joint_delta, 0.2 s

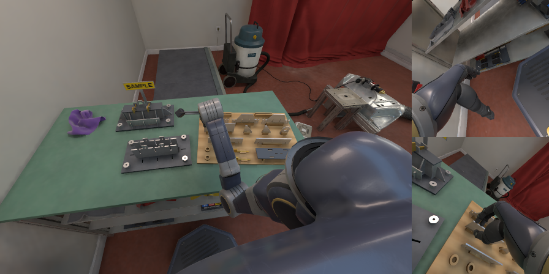R joints -9 22 11 107 -20 -88 17, 521 -256 995, 9 -5 -99, 89 -44 10, 15, tips 15 32 125, 24 62 125, 6 62 125, -10 40 66, -22 39 60. L joints -26 -31 8 37 17 30 4, 92 271 523, 0 0 -100, -100 0 0, 96, tips 15 12 123, 21 -106 124, 4 -106 125, -13 -107 122, -28 -104 102. Torso joints 651. Base. Head -28 52. Camera 97 -35 1505, 54 -29 -79, -47 -88 0

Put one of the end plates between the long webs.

R557482534514544526437501t500500500i500500500m499500500r500500500l500500499 B500500500 E501500
